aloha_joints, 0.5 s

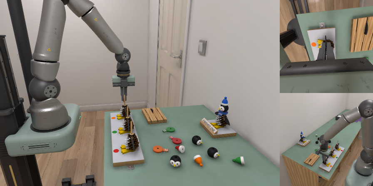R joints -37 11 -18 132 5 38 106, 373 126 114, 0 0 -100, 100 0 0, 2. Torso joints 481. Base. Camera 303 -783 485, 16 92 -35, 99 -17 0
[-0.647, 0.190, -0.307, 2.298, 0.090, 0.666, 1.848, 0.02, 0.481, 0.000, 0.000, 0.000]

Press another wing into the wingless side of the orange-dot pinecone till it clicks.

[-0.646, 0.209, -0.301, 2.300, 0.101, 0.646, 1.843, 0.00, 0.481, 0.000, 0.000, 0.000]
